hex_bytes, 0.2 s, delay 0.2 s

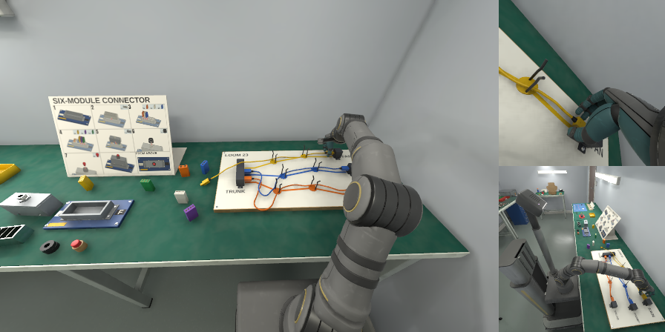R 337 431 577, 13 99 1, 13 -2 99, 24, tips 13 21 104, 18 58 105, 3 58 105. Base. Camera 475, 0 66 75, 100 0 0

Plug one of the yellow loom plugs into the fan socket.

8058047FC812808809B08800800800800800800800800800800800800
